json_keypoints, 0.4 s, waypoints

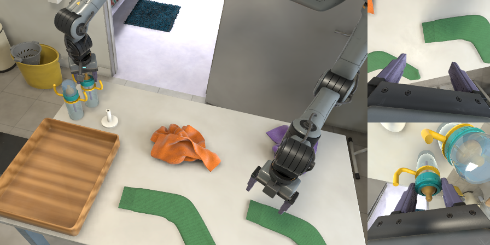R 481 -519 140, -14 -22 -96, 84 -55 0, 54. L 474 274 184, 0 0 -100, 0 100 0, 94. Base. Camera 957 283 926, -54 -36 -76, -63 77 9
{"right": {"points": [498.2, -492.6, 255.7, 450.6, -499.2, 139.8, 512.2, -539.5, 140.1]}, "left": {"points": [473.5, 274.2, 304.0, 473.5, 331.2, 184.0, 473.5, 217.2, 184.0]}, "base": [0.0, 0.0, 0.000]}

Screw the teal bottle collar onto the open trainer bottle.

{"right": {"points": [496.6, -492.7, 252.2, 443.3, -494.9, 135.9, 517.7, -543.0, 136.4]}, "left": {"points": [473.2, 274.5, 304.3, 473.2, 331.5, 184.3, 473.2, 217.5, 184.3]}, "base": [0.1, 0.0, 0.000]}
